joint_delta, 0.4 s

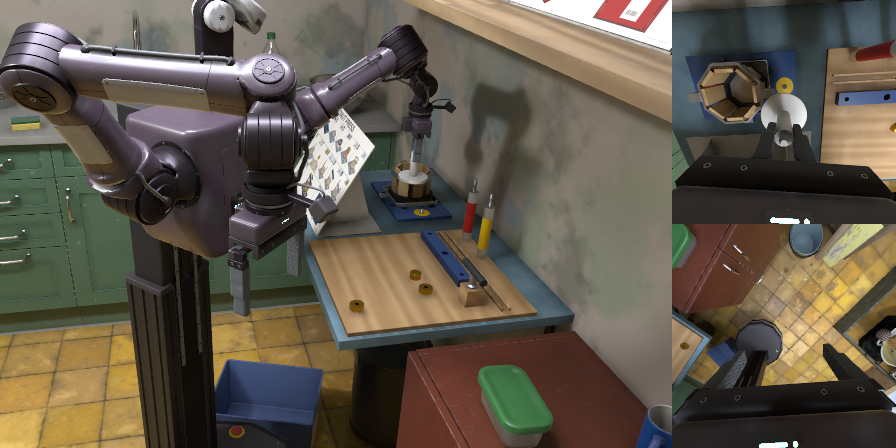R joints -6 143 24 108 -81 54 128, 406 -311 369, 0 0 -100, 0 -100 0, 110. L joints 133 35 90 85 66 37 -1, 192 696 197, 0 -1 -100, 59 -81 1, 23. Torso joints 751. Base. Camera 836 -905 842, -43 78 -46, 86 51 5

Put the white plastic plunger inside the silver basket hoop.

R498500498498501499498500 L635691459213516628553477 B500500500
